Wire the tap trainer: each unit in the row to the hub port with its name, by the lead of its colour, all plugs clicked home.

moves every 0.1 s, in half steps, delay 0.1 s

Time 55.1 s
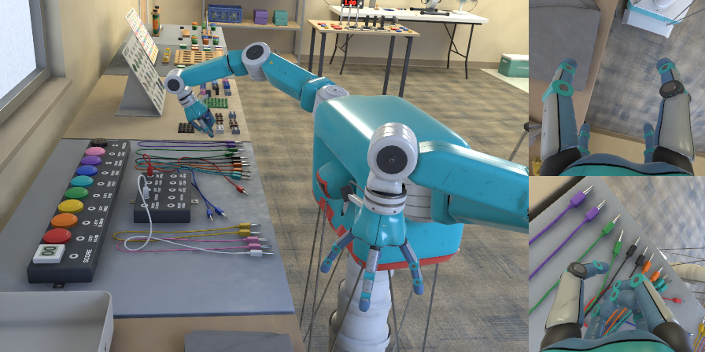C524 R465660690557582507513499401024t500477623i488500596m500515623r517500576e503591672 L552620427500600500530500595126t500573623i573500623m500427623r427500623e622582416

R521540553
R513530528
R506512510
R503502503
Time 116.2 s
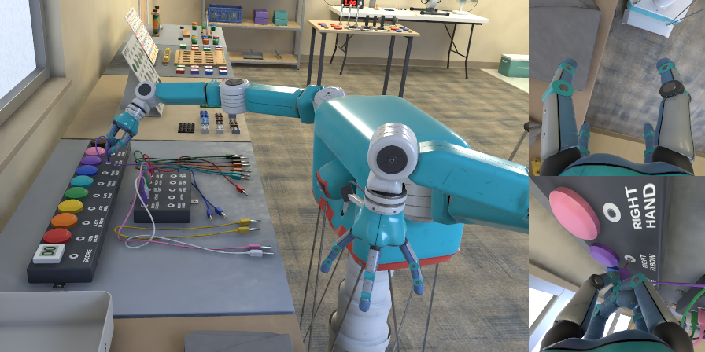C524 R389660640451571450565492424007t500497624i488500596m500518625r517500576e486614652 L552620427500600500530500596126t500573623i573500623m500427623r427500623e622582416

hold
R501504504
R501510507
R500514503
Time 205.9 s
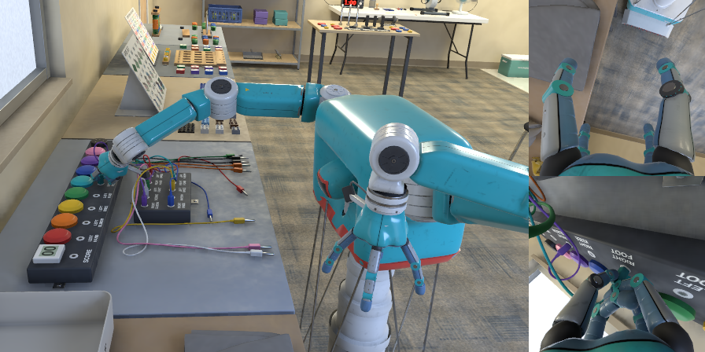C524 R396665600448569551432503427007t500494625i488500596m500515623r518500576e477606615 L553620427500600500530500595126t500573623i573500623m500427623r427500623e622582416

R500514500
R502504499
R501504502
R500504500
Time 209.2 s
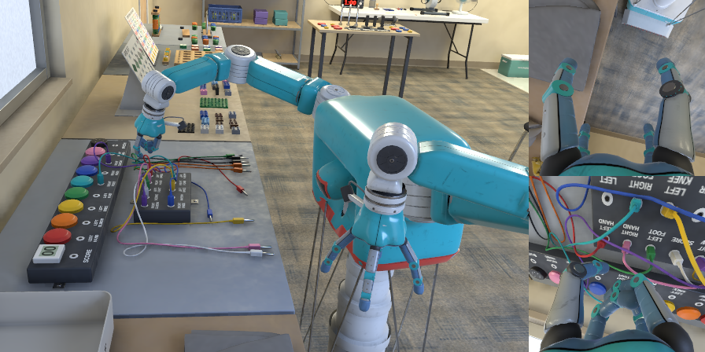C524 R426648608479597514452502412024t500476622i488500596m500515623r518500576e487589650 L552620427500600500530500596126t500573623i573500623m500427623r427500623e622582416

R548512554483486470500
R548512554484486469500e529502541
R545512553486486468500
R545514553486486468500
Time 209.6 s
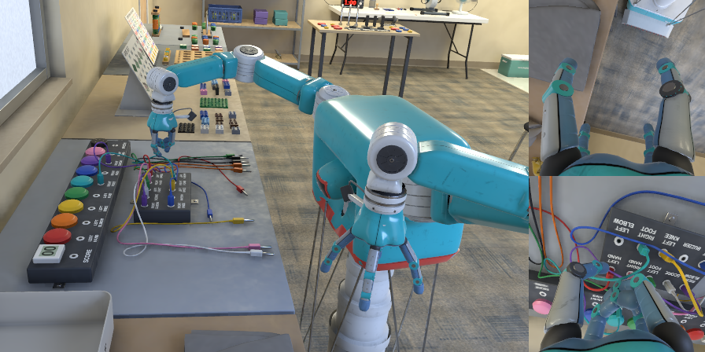C524 R437651619501600501462501407025t500476622i488500596m500515623r518500576e494591661 L552620427500600500530500595126t500573623i573500623m500427623r427500623e622582416

R548514554486486468500
R548514554488486468500
R547514552488484468500
R547514552490484467500
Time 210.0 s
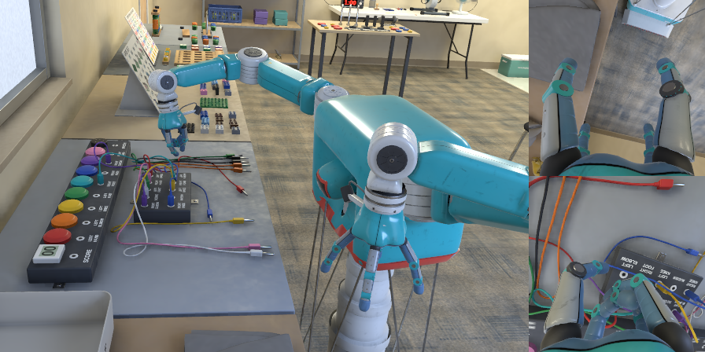C524 R447655631525596493472500404025t500476622i488500596m500515623r518500576e497593667 L552620427500600500530500595126t500573623i573500623m500427623r427500623e622582416

R547514555491486465500
R548516554493486467500
R547516552493486467500
R547516552494486465500
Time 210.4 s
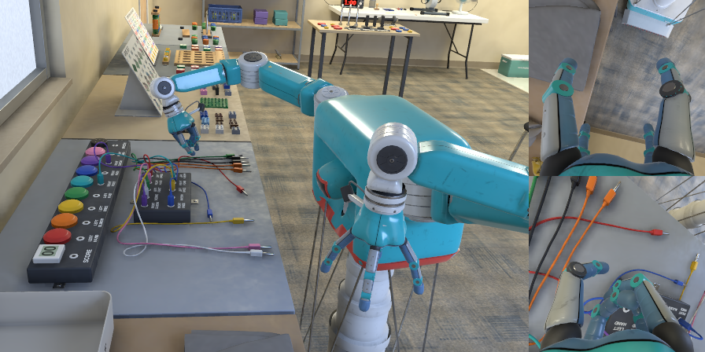C524 R457658642549587491483500401025t500476622i488500596m500515623r518500576e499597669 L552620427500600500530500596126t500573623i573500623m500427623r427500623e622582416

R555522556496486467500
R559528557497488471500e512512511
R557538549498492479500
R547542534499496490500
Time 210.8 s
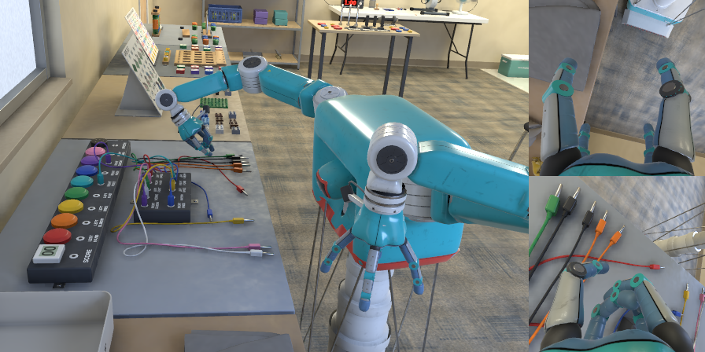C524 R469663655568573494492500400025t500476622i488500596m500515623r518500576e500601671 L552620427500600500530500596126t500573623i573500623m500427623r427500623e622582416

R531530518500498497500
R514512507
R503502500500500500500
hold
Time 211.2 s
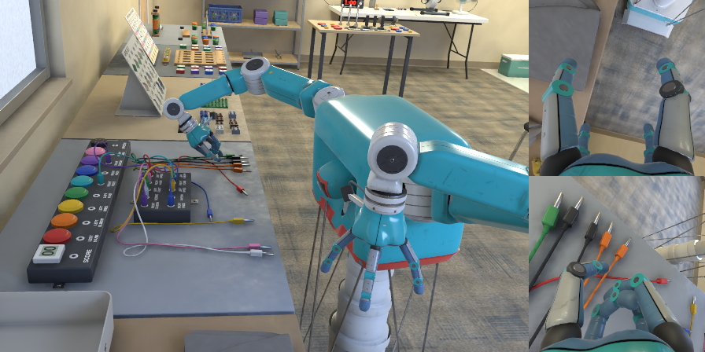C524 R474669658570571495493500400025t500476622i488500596m500515623r518500576e502603674 L552620427500600500530500596126t500573623i573500623m500427623r427500623e622582416

hold
hold
R526506496
R554516493
R567520493
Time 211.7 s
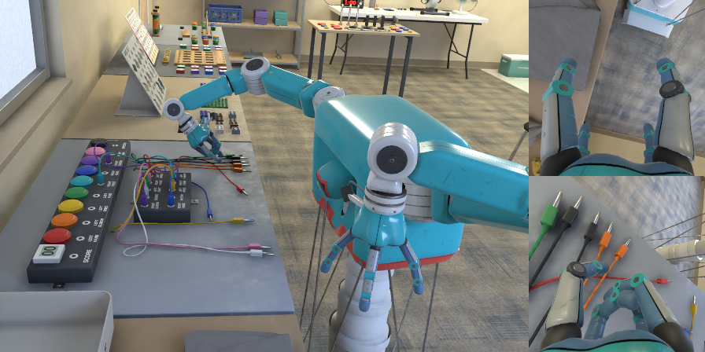C524 R476670658570571495493500400025t500476622i488500596m500515623r518500575e503602675 L552620427500600500530500596126t500573623i573500623m500427623r427500623e622582416

R562518492500502500500
R537518495
R513518497
R502514496
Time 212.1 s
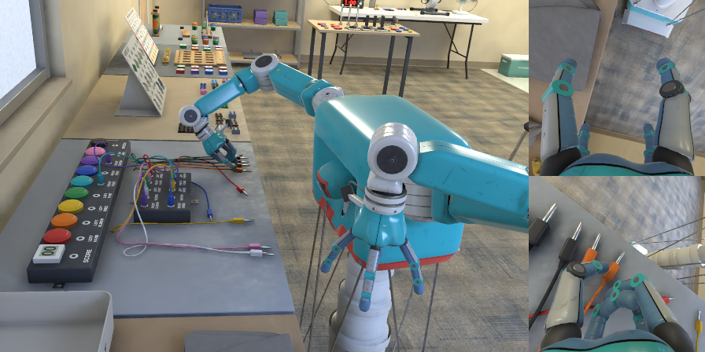C524 R488674656570571494492500400025t500476622i488500596m500515623r518500575e510601680 L552620427500600500530500596126t500573623i573500623m500427623r427500623e622582416

R499506493
R498502488
R500500487
R501504492
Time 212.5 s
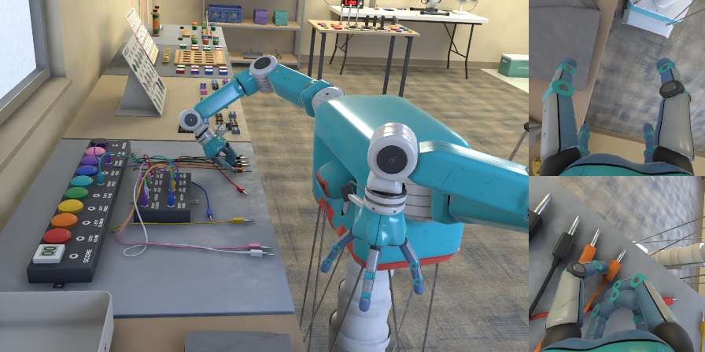C524 R488677655571571494492500400025t500476622i488500596m500515623r518500575e509602679 L552620427500600500530500595126t500573623i573500623m500427623r427500623e622582416

R500508497
hold
R500500500
hold
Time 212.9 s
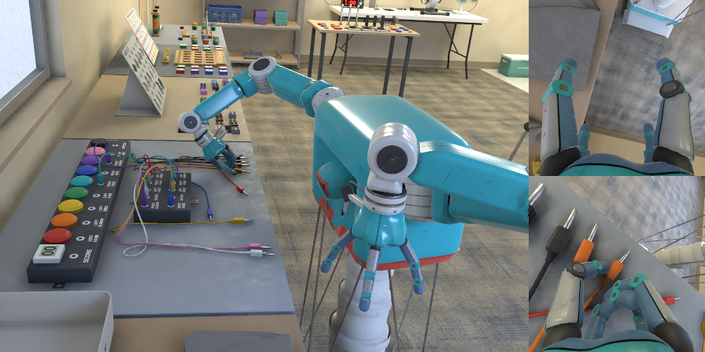C524 R488678654571571494492500400025t500476622i488500596m500515623r518500575e509603679 L552620427500600500530500596126t500573623i573500623m500427623r427500623e622582416

hold
hold
hold
Rt500514502m500485494
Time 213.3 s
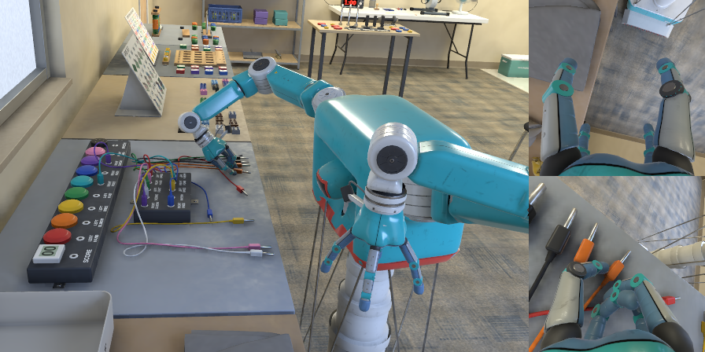C524 R488678654571571494492500400025t500476622i488500596m500515623r518500575e509603679 L552620427500600500530500596126t500573623i573500623m500427623r427500623e622582416

Rt500514501m500484493
Rt500517499m500485492
Rt500520493m500484490
Rt500528485m500484488
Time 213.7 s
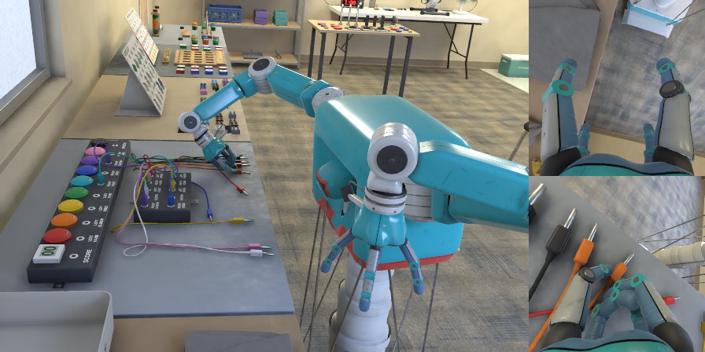C524 R488678654571571494492500400009t500485626i488500596m500507620r518500575e509603679 L552620427500600500530500596126t500573623i573500623m500427623r427500623e622582416

Rt500529483
Rt500529483
Rt500528483
Rt500525485m500479487
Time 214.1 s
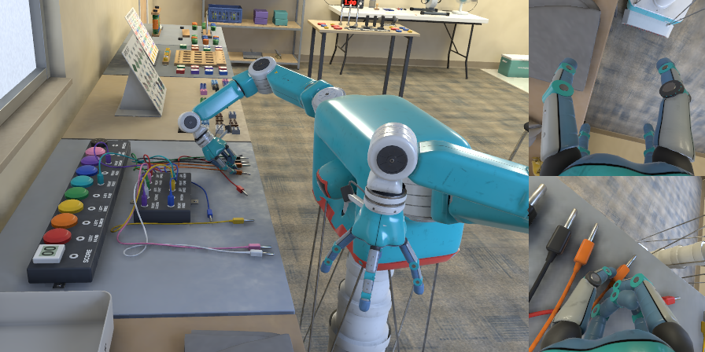C524 R488678654571571494492500400007t500491626i488500596m500511621r518500575e509603679 L552620427500600500530500596126t500573623i573500623m500427623r427500623e622582416

hold
hold
R499464498501500502500
R496432495502498506500
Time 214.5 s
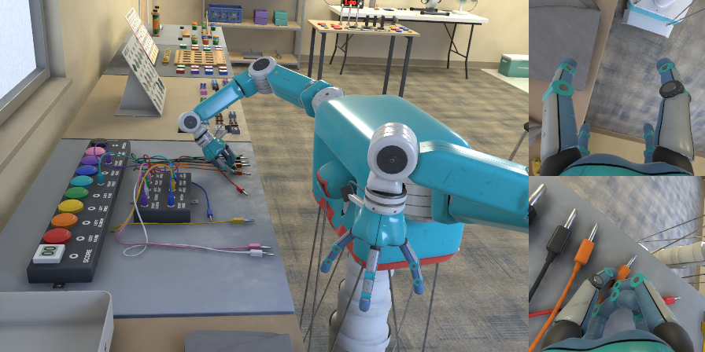C524 R488678654571571494492500400007t500492626i488500596m500513622r518500575e509603679 L552620427500600500530500596126t500573623i573500623m500427623r427500623e622582416

R488420489503494519500
R480428483502492530500
R475442479501490536500
R472456479503488537500
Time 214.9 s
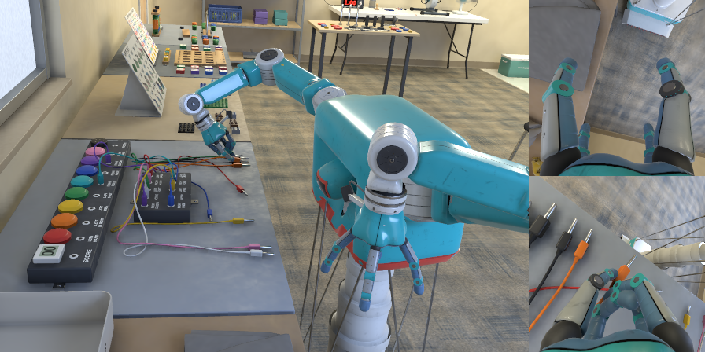C524 R485664652561579498496500400007t500493626i488500596m500513622r518500575e514595681 L552620427500600500530500596126t500573623i573500623m500427623r427500623e622582416

R469464476503490537500
R468468475503490537500
R468472475503490537500
R468472475503490537500
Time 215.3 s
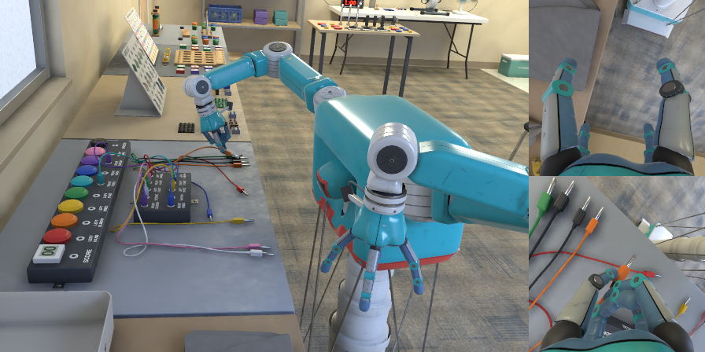C524 R478656646537593503504502400007t500493626i488500596m500514623r518500575e518590683 L552620427500600500530500595126t500573623i573500623m500427623r427500623e622582416

R467472473501490538500
R467472473500490537500
R468474475500490537500
R468474475501490538500
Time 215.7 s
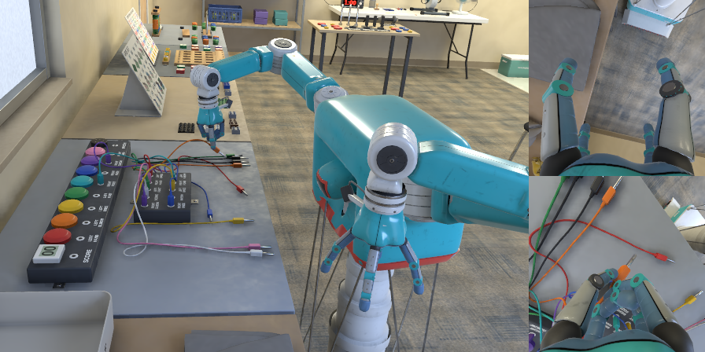C524 R470651641510599505511504401007t500493626i488500596m500514623r518500575e520588683 L552620427500600500530500595126t500573623i573500623m500427623r427500623e622582416

R468474475501490538500
R466472476500490537500
R466474476500490537500
R468474475498492538500
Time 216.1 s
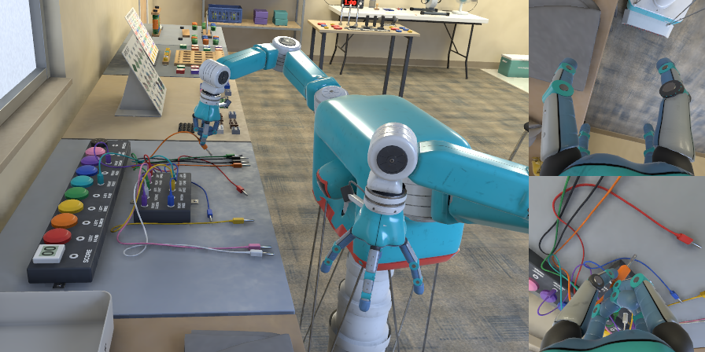C524 R462646635482598504517508402007t500493626i488500596m500514623r518500575e523586684 L552620427500600500530500596126t500573623i573500623m500427623r427500623e622582416

R468476475498492538500
R466476476498492538500
R465476474498492538500
R465480474498492538500e502494499
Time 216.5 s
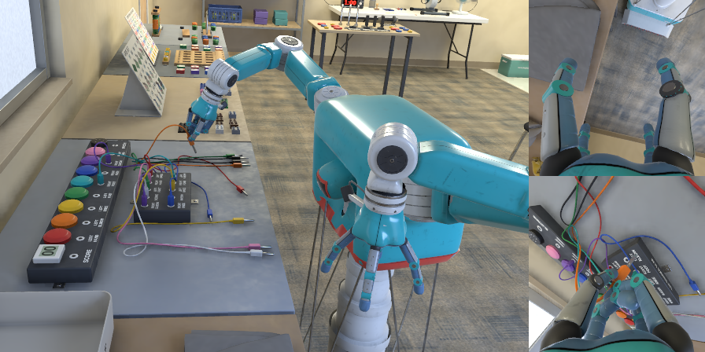C524 R454641629455589501520511403007t500493626i488500596m500514623r518500575e524586685 L552620427500600500530500596126t500573623i573500623m500427623r427500623e622582416

R462498474498492538500e492502496
R461520473497492537500
R473554481498494525500
R491572492499498514500
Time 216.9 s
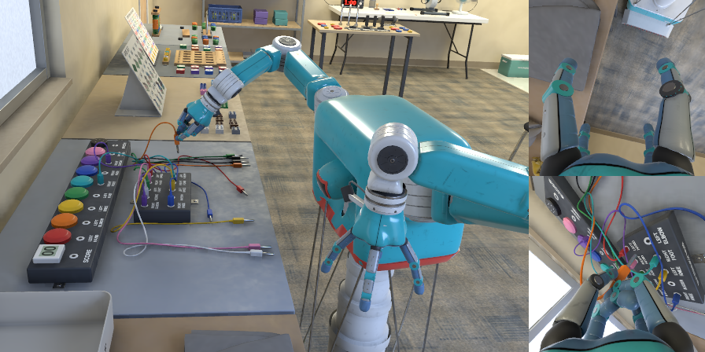C524 R446641623433574496522515404007t500493626i488500596m500514623r518500575e522587684 L552620427500600500530500596126t500573623i573500623m500427623r427500623e622582416

R504556502
R509530508
R509510508
R505504506
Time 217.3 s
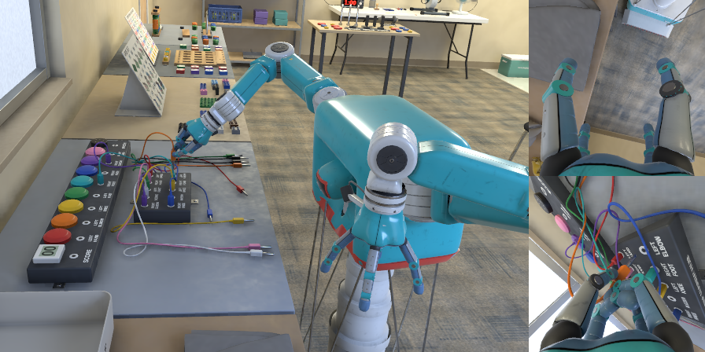C524 R445652623428569494522515404007t500493626i488500596m500514623r518500575e520591684 L552620427500600500530500596126t500573623i573500623m500427623r427500623e622582416

R503500503
R501500502
hold
hold
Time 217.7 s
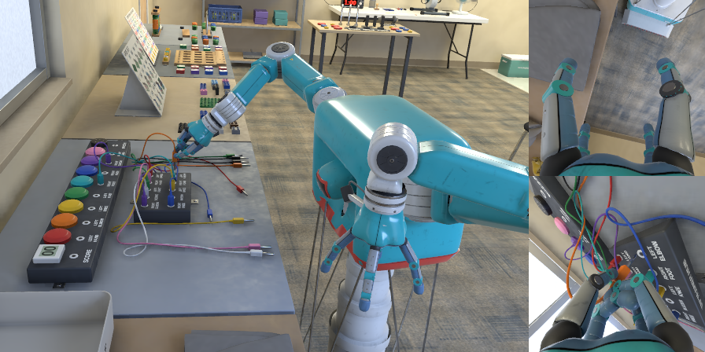C524 R446654623428569495522515404007t500493626i488500596m500514623r518500575e520591684 L552620427500600500530500596126t500573623i573500623m500427623r427500623e622582416

hold
R503504497496498501500
R505510493493498501500
R501512492494500500500
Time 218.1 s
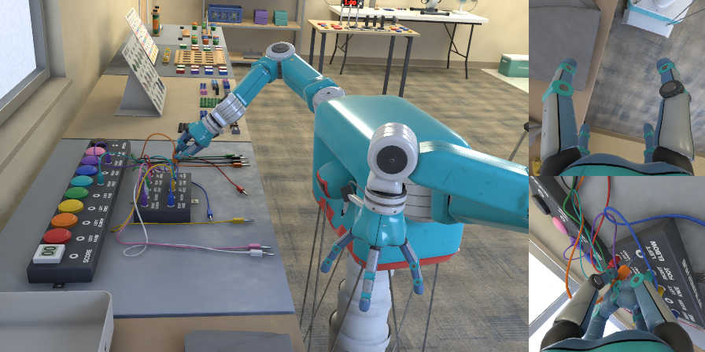C524 R446654623428569493523513404007t500493626i488500596m500514623r518500575e520591684 L552620427500600500530500596126t500573623i573500623m500427623r427500623e622582416

R494510492
R493508495
R496508495
R499510498
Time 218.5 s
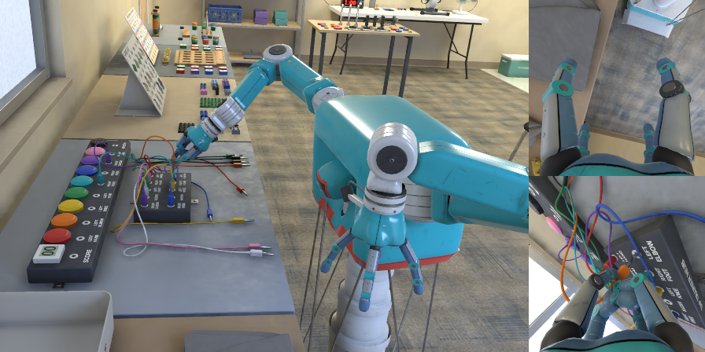C524 R445657621428569492523512403007t500493626i488500596m500514623r518500575e519593684 L552620427500600500530500595126t500573623i573500623m500427623r427500623e622582416

R501510502
R501508502
R501506502
hold
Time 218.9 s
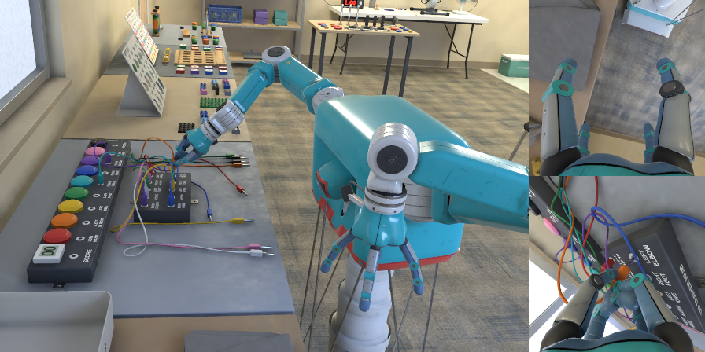C524 R445659621428569492523512403007t500493626i488500596m500514623r518500575e518594683 L552620427500600500530500596126t500573623i573500623m500427623r427500623e622582416

hold
hold
R503502503
R504506505
R500510500
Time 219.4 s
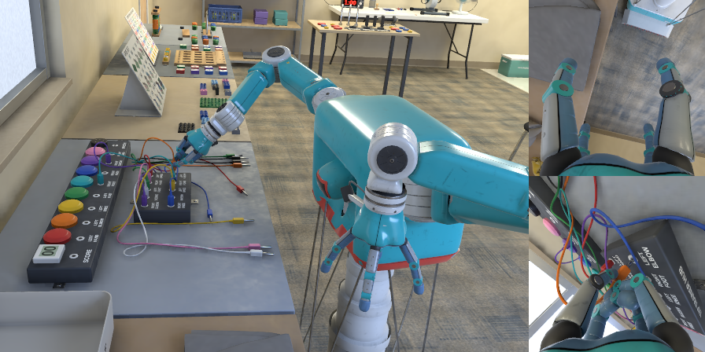C524 R445660622428569492523512403007t500493626i488500596m500514623r518500575e518594684 L552620427500600500530500596126t500573623i573500623m500427623r427500623e622582416

R495512494
R493514495
R499512498
R504516502
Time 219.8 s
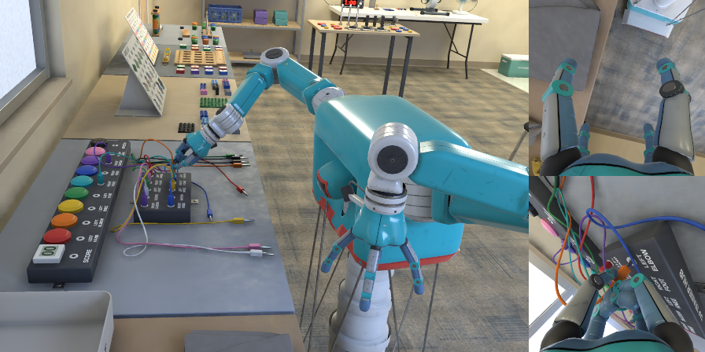C524 R445662621428569492522512403007t500493626i488500596m500513622r518500575e517596683 L552620427500600500530500596126t500573623i573500623m500427623r427500623e622582416

R507520505
R507520505
R504518505
R500520500
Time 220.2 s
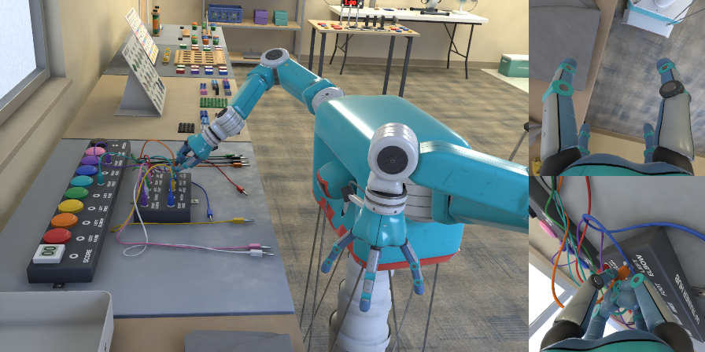C524 R446664622428568491523512403007t500493626i488500596m500514622r518500575e517596683 L552620427500600500530500596126t500573623i573500623m500427623r427500623e622582416

R497522497
R499520498
R500522500
R501522502
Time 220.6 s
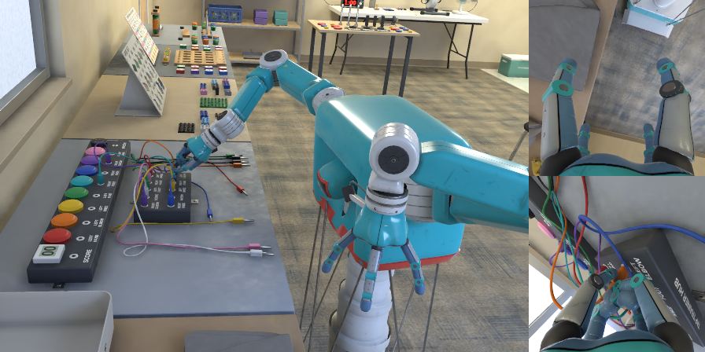C524 R445665621427568492522512403007t500493626i488500596m500513622r518500575e516598683 L553620427500600500530500596126t500573623i573500623m500427623r427500623e622582416

R501520502
R501510502
R501502502
R500502500
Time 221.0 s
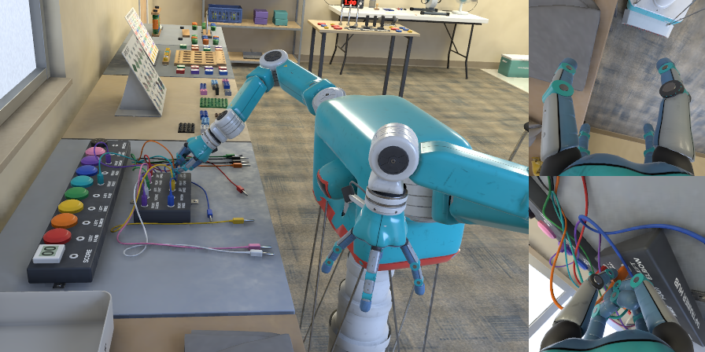C524 R445665621428568492522512403007t500493626i488500596m500513622r518500575e516598683 L552620427500600500530500596126t500573623i573500623m500427623r427500623e622582416

hold
hold
Rt500481505m500503500
Rt500482502m500504500
Rm500506501
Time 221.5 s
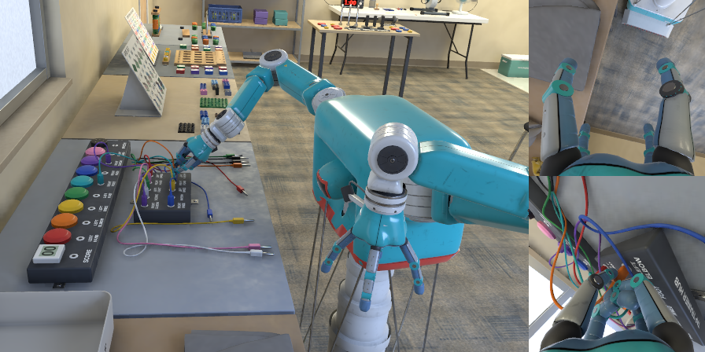C524 R445665621428569492523512403009t500491627i488500596m500513622r518500575e516597683 L552620427500600500530500596126t500573623i573500623m500427623r427500623e622582416

Rt500483500m500505502
Rt500486499m500501501
Rt500493499m500498501
Rt500501498m500496500
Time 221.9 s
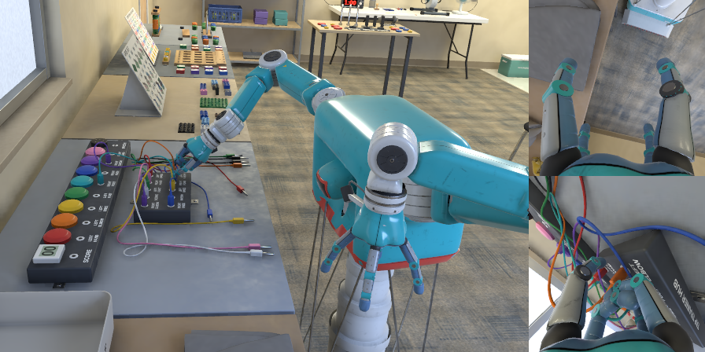C524 R445666621428569492522512403038t500468629i488500596m500519623r518500575e516598683 L552620427500600500530500596126t500573623i573500623m500427623r427500623e622582416

Rt500505498
Rt500506498
Rt500506497
Rt500505497m500498499
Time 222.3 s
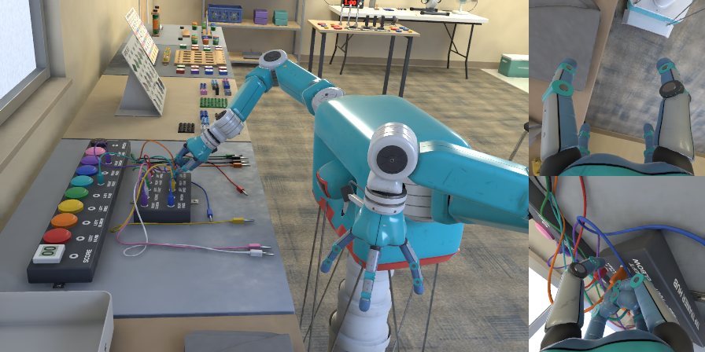C524 R445666621428569492523512403032t500470626i488500596m500516624r518500575e516598683 L552620427500600500530500595126t500573623i573500623m500427623r427500623e622582416

Rt500502498m500497498
R506494500m500496498
R530470498m500496498
R557444496
